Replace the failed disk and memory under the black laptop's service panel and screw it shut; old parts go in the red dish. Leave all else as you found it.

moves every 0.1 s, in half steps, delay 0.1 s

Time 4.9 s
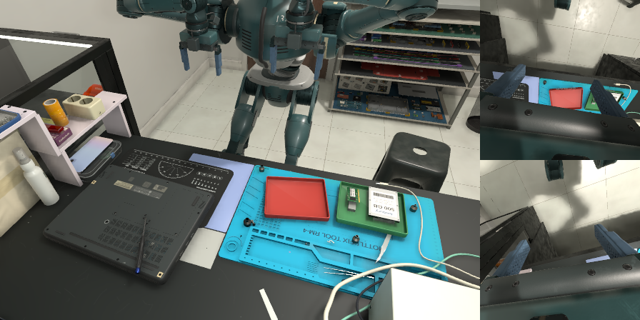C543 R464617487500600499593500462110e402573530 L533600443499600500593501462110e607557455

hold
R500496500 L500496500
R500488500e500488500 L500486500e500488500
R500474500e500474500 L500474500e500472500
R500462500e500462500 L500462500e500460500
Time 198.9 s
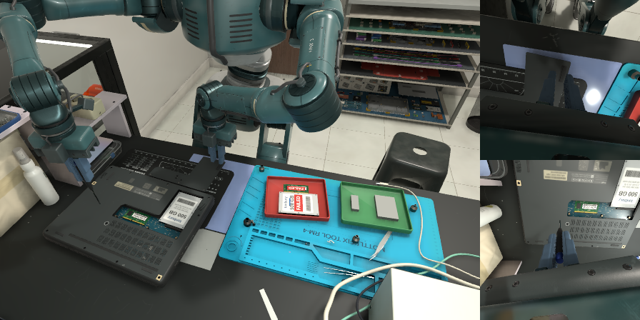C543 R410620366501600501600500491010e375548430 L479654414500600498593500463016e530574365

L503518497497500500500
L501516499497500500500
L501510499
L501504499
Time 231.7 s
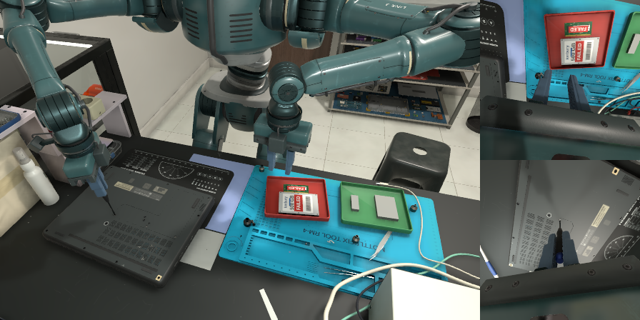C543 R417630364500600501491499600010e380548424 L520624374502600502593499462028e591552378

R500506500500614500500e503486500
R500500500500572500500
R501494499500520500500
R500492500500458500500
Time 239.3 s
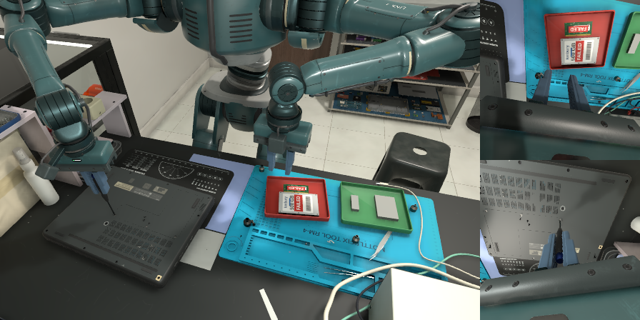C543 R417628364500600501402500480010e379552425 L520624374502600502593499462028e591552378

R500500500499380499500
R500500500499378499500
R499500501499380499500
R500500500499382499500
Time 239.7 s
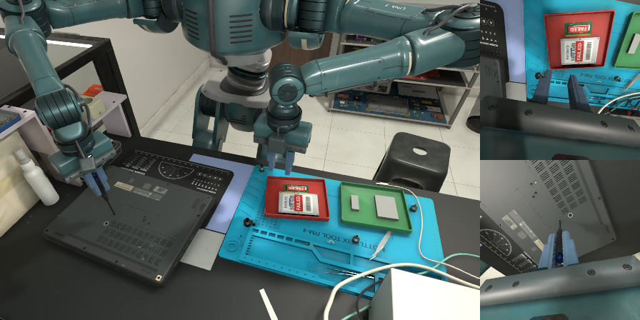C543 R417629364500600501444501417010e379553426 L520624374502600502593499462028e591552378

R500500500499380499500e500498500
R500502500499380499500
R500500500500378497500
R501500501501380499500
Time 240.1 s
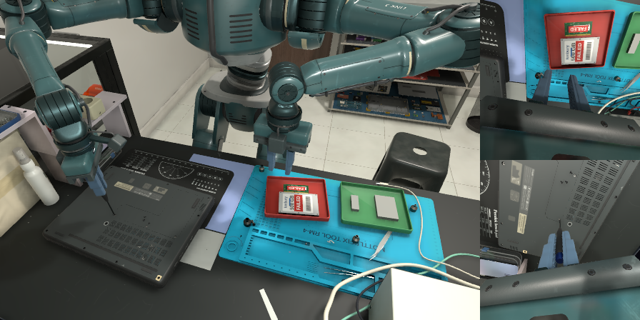C543 R417629364500600500539500408010e378554426 L520624374502600502593499462028e591552378

R500500500499380499500
R500500500499380499500
R499500501499380499500e500498500
R500500500499380499500
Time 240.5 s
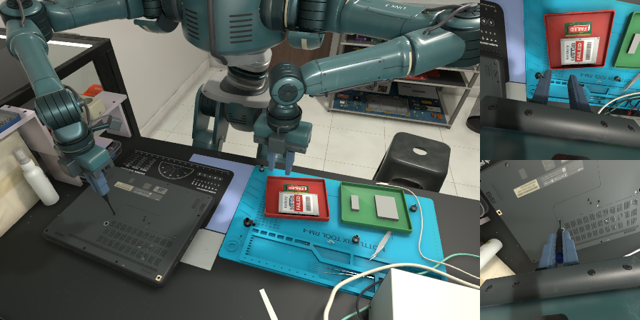C543 R417629364500600501592500461010e378555426 L520624374502600502593499462028e591552378

R500500500499388499500
R500500500500428500500
hold
R500500500500496500500
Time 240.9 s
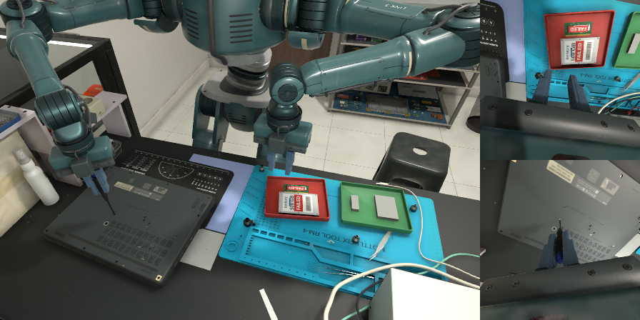C543 R417629364500600501594499533010e378555426 L520624374502600502593499462028e591552378

hold
R500500500
hold
R500508500
R500514500500508500500
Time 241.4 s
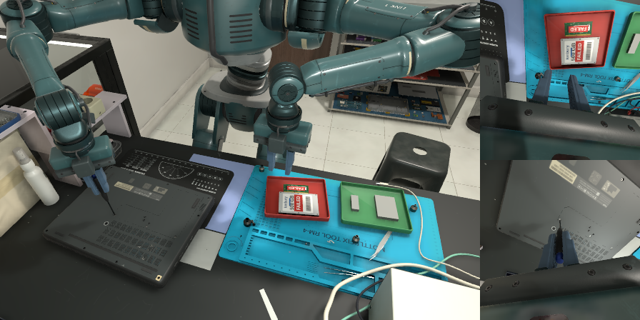C543 R417629364500600501594499535010e378555426 L520624374502600502593499462028e591552378

R500512500500548500500
R500508500501594501500
R500508500501616501500e503496497
R500508500501622501500e501494499
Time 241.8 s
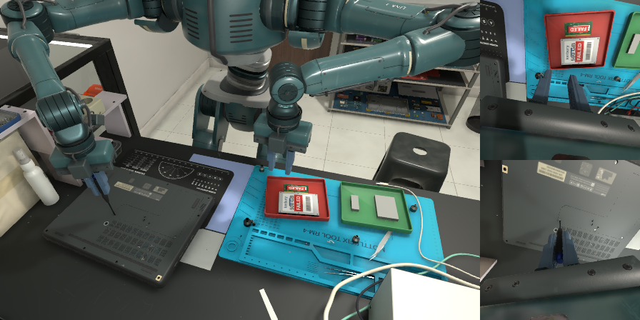C543 R417630364500600501600500502010e378556426 L520624374502600502593499462028e591552378

R500508500500622500500e500496500
R500508500500622500500
R500508500501622501500
R500508500501622501500
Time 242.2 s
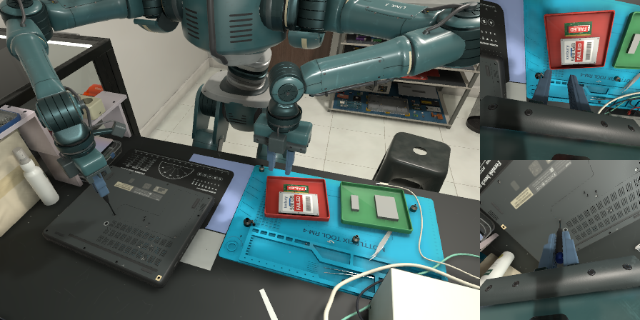C543 R417630364500600501556501417010e379554426 L520624374502600502593499462028e591552378

R500508500500624503500
R500508500499622501500
R500508500499622501500
R500508500500622500500e501492499
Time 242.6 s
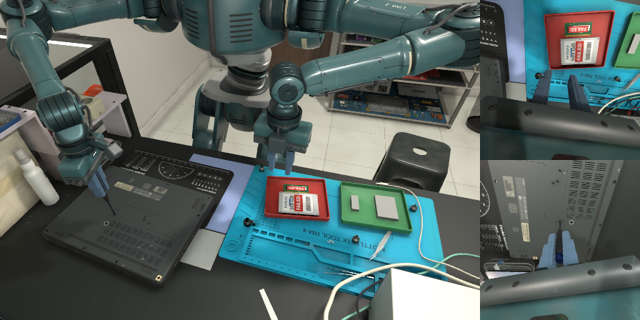C543 R417630365500600501482501402010e379554426 L520624374502600502593499462028e591552378

R501508499501624501500e503494497
R501508499501622501500e503496497
R500508500500622503500
R500508500499622501500
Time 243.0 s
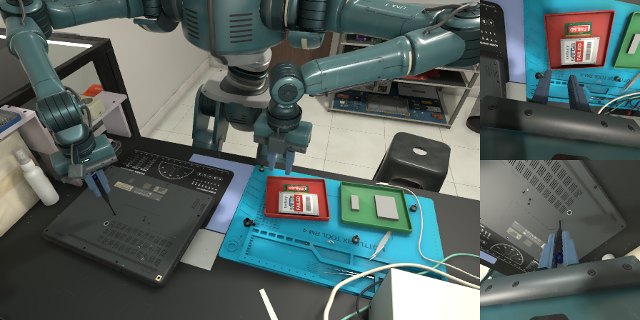C543 R417630364500600501412501452010e379553425 L520624374502600502593499462028e591552378

R499508499500622503500
R499508499501622501500
R499508499501622501500
R500508500501624501500
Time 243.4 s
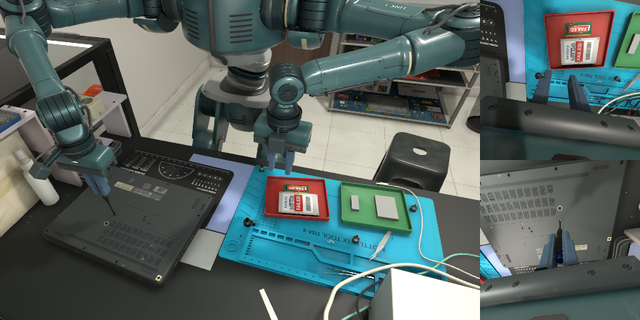C543 R417630364500600501412500547010e379552425 L520624374502600502593499462028e591552378

R500508500501624501500e504490496
R499508501501622501500e504488496
R500508503501622501500e501494499
R500508503503622503500
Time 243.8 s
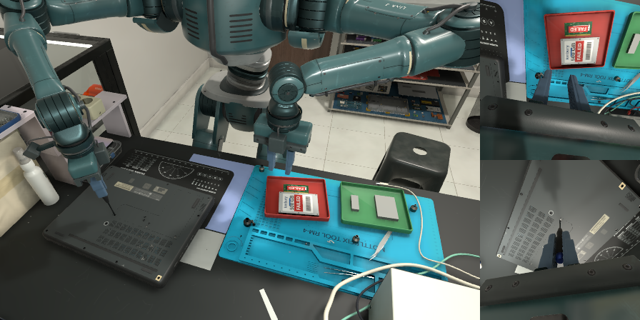C543 R417630364501600501480500598010e380550425 L520624374502600502593499462028e591552378

R499508501503624503500
R499506501501614501500
R499500501501572501500
R500494503501528499500
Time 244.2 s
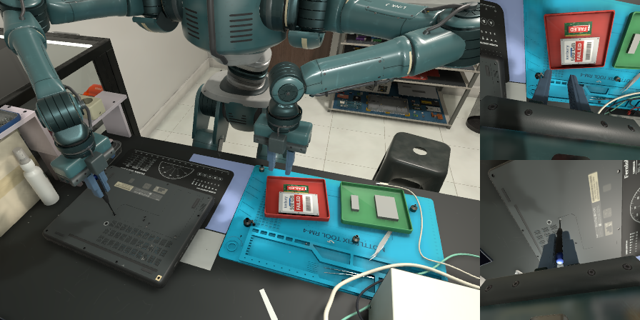C543 R417630364500600500559500581010e380549425 L520624374502600502593499462028e591552378

R500490500
R500488500500492500500
R501490499499450501500
R503492497499406499500
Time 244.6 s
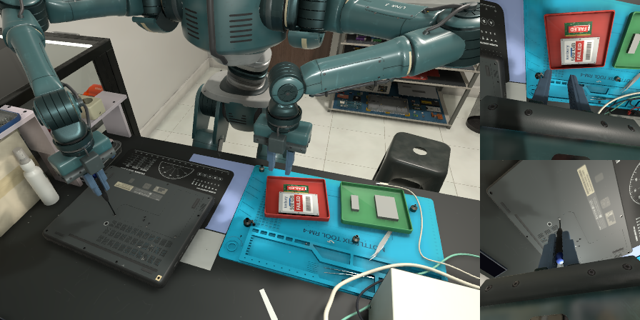C543 R417628364501600501562499579010e380548425 L520624374502600502593499462028e591551378

R506492497499382499500
R506492497499378499500e503498497
R510492496499378499500
R513490494499376499500
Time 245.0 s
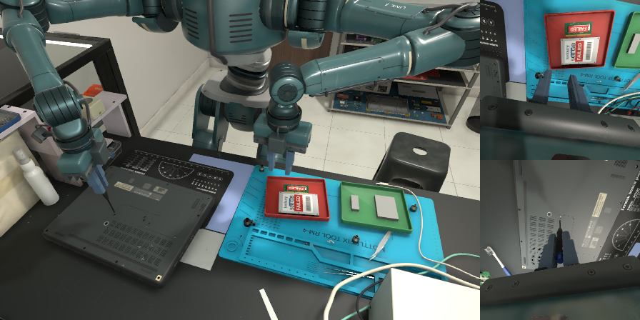C543 R418626364500600501478499597010e380549424 L520624374502600502593498462028e591552378

R517490492499378499500
R517492492499378499500
R519496491499378499500
R522498491499378499500
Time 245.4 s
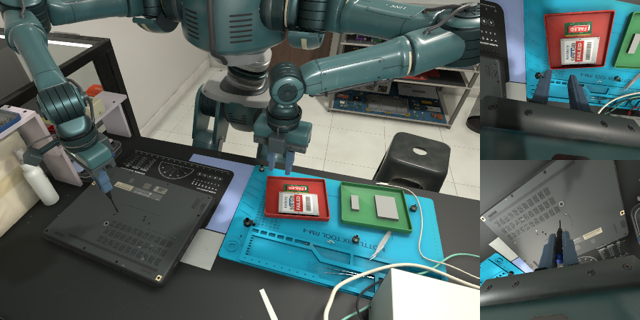C543 R422624362500600501410500543010e382550423 L520624374502600502593499462028e591552378

R525500491499376499500e513500488
R525500491499376499500
R523500490500378497500
R523500490500380497500
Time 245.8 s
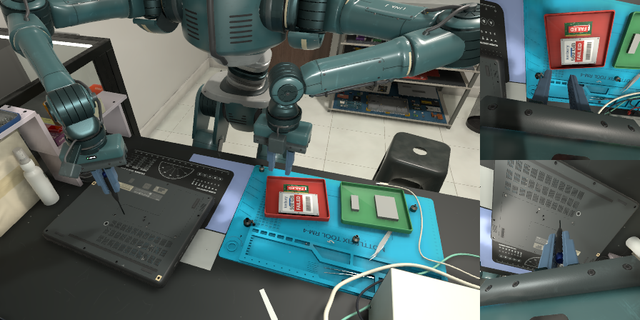C543 R427624360500600501410500456010e385551420 L520624374502600502593499462028e591552378

R525500489499376499500
R523500490499376499500
R523500490499376499500
R522502491499380499500e515500490
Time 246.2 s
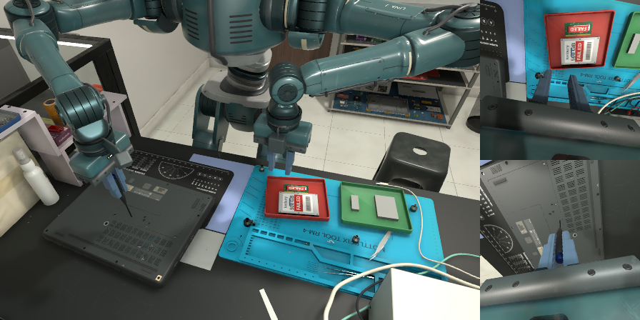C543 R432624358500600501479501402010e388554417 L520624374502600502593499462028e591552378

R520502493499378499500
R517500492499378499500
R517500492500376497500
R516500494500378497500
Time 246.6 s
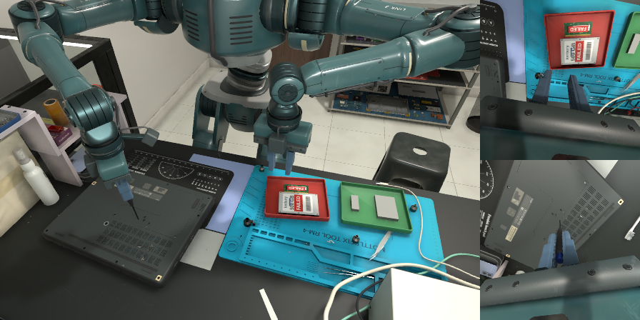C543 R436624357500600501563500423010e391555415 L520624374502600502593498462028e591552379

R512500495499378499500
R507502496499378499500e507502493
R506502497499378499500e504502496
R504502499499386499500
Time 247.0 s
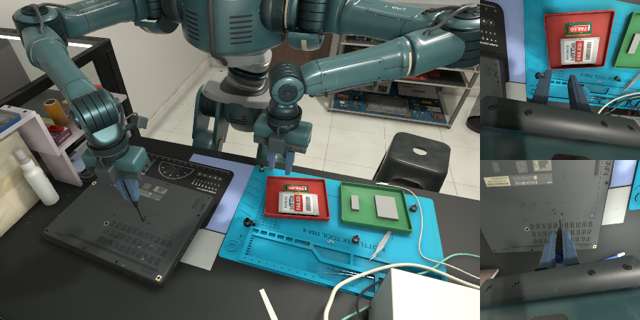C543 R438624356500600501600500491010e392556414 L520624374502600502593499462028e591552378

R503502500499426499500
R501500499500472500500
R500500500
hold
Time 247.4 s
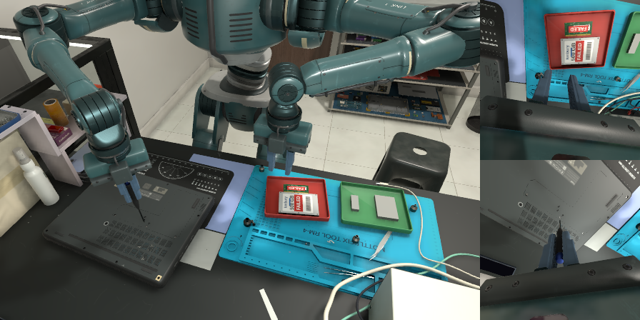C543 R439625355500600501590499544010e393556413 L520624374502600502593499462028e591551378

R499502501
R499514501
R501526501
R501528501
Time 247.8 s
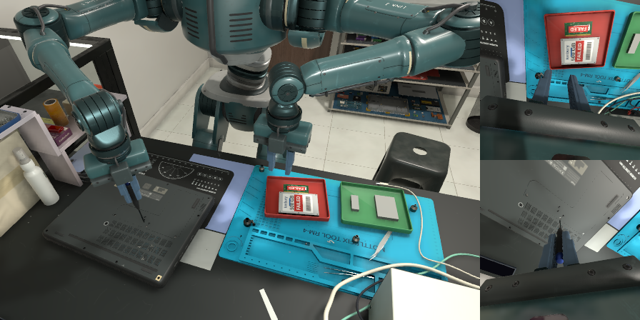C543 R439627356500600501590499544010e393558413 L520624374502600502593499462028e591551378

R500518500500508500500
R500508500500550500500
R500508500500594500500
R500508500501616501500e500496500
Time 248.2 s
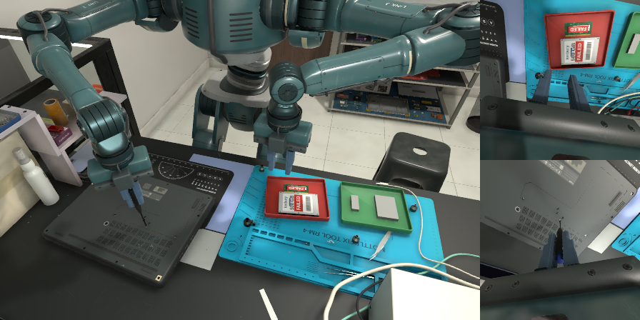C543 R439629356500600501598500521010e393559413 L520624374502600502593499462028e591551378

R500508500501620501500
R500508500500622503500
R500508500500622503500
R499508499500622500500
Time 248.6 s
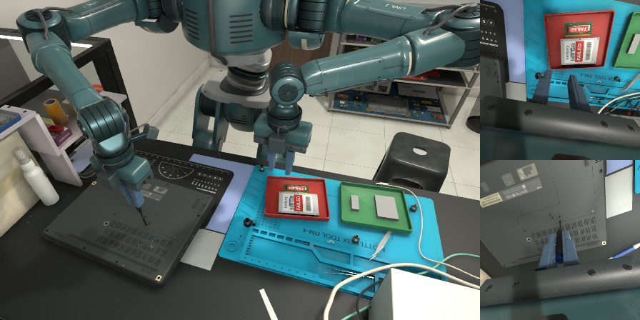C543 R439629356500600501585500448010e393558413 L520624374502600502593499462028e591552378

R499508499500622500500
R499508499500622503500
R500508500500622503500
R499508501500620503500e499494501
